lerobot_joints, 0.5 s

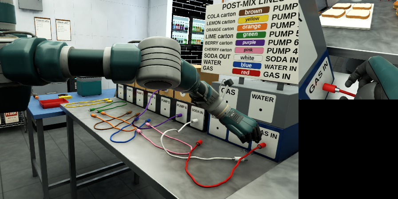R joints 93 35 -117 66 -134 65 -28, 764 -326 903, 63 3 -78, 6 -100 1, 8, tips 14 32 123, 15 67 126, 7 44 64, -10 42 56, -22 41 51. Torso joints 659. Base. Camera 96 -748 1195, 50 84 -23, 86 -50 3
{"j1.pos": 93.0, "j2.pos": 35.4, "j3.pos": -117.3, "j4.pos": 66.3, "j5.pos": -133.9, "j6.pos": 64.9, "j7.pos": -27.6, "grip.pos": 9, "thumb_x.pos": 14.3, "thumb_y.pos": 32.3, "thumb_z.pos": 123.0, "index_x.pos": 14.8, "index_y.pos": 67.2, "index_z.pos": 125.6, "middle_x.pos": 6.8, "middle_y.pos": 44.4, "middle_z.pos": 63.7, "ring_x.pos": -10.0, "ring_y.pos": 42.1, "ring_z.pos": 56.4, "little_x.pos": -22.1, "little_y.pos": 41.4, "little_z.pos": 51.3, "t1.pos": 658.7, "forward.pos": 0.0, "left.pos": 0.0, "turn_left.pos": 0.0}

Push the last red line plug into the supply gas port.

{"j1.pos": 98.7, "j2.pos": 43.0, "j3.pos": -119.4, "j4.pos": 94.8, "j5.pos": -141.6, "j6.pos": 69.4, "j7.pos": -21.8, "grip.pos": 14, "thumb_x.pos": 14.3, "thumb_y.pos": 27.0, "thumb_z.pos": 124.0, "index_x.pos": 14.8, "index_y.pos": 67.4, "index_z.pos": 125.6, "middle_x.pos": 6.3, "middle_y.pos": 42.7, "middle_z.pos": 70.2, "ring_x.pos": -9.9, "ring_y.pos": 40.3, "ring_z.pos": 63.0, "little_x.pos": -21.0, "little_y.pos": 39.6, "little_z.pos": 58.5, "t1.pos": 660.3, "forward.pos": -0.3, "left.pos": -0.1, "turn_left.pos": -0.1}
